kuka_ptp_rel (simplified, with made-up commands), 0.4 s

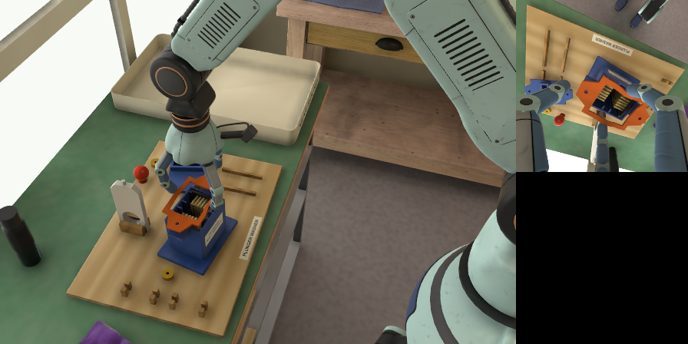R joints -13 31 105 -6 38 -85, 459 101 142, -1 -3 -100, -21 98 -3, 89, tips 0 -59 146, 42 25 147, -42 25 147. Torso joints 271. Base. Camera 4 525 814, 42 -55 -72, -79 -62 1

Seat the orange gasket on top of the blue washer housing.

PTP_REL {A1 -0.06, A2 1.06, A3 -0.14, A4 -0.15, A5 -0.90, A6 0.23}
GRIP(85.4)
